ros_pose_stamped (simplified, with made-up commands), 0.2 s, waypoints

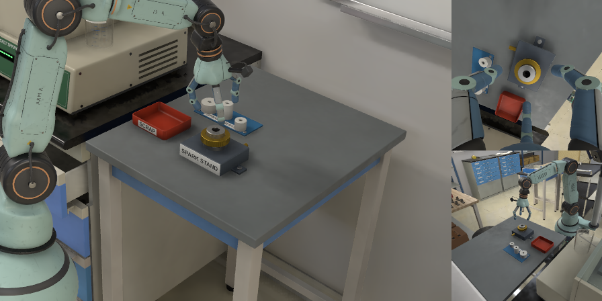R 412 -179 156, 18 -7 -98, -96 19 -19, 91, tips 0 -54 147, 46 27 147, -46 27 147. Base. Camera -867 -1190 1058, 67 51 -53, 64 -77 6
pose: {position: {x: 0.4120, y: -0.1790, z: 0.1558}, orientation: {x: -0.629, y: 0.771, z: -0.087, w: 0.048}}
gripper: {position: 0.0913}
thumb: {thumb_x: 0.0000, thumb_y: -0.0538, thumb_z: 0.1468}
index: {index_x: 0.0463, index_y: 0.0269, index_z: 0.1468}
middle: {middle_x: -0.0464, middle_y: 0.0269, middle_z: 0.1468}
base: {forward: 0.0000, left: 0.0000, turn_left: 0.000}

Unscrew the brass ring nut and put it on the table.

pose: {position: {x: 0.4209, y: -0.1719, z: 0.1260}, orientation: {x: -0.627, y: 0.778, z: -0.029, w: 0.018}}
thumb: {thumb_x: 0.0000, thumb_y: -0.0533, thumb_z: 0.1467}
index: {index_x: 0.0460, index_y: 0.0270, index_z: 0.1465}
middle: {middle_x: -0.0460, middle_y: 0.0270, middle_z: 0.1465}
base: {forward: -0.0002, left: 0.0001, turn_left: 0.000}
